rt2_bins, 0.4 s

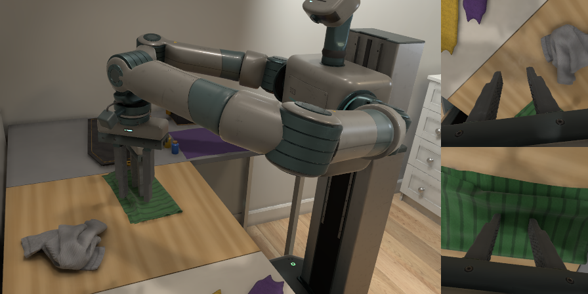R 566 -154 780, 0 0 -100, 10 -100 0, 48. L 645 166 961, 0 0 -100, 83 -56 0, 42. Base. Camera 804 915 1423, -38 -82 -42, -92 40 6

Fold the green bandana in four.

0 128 128 125 128 128 128 160 128 128 128 128 128 128 171 128 128 128
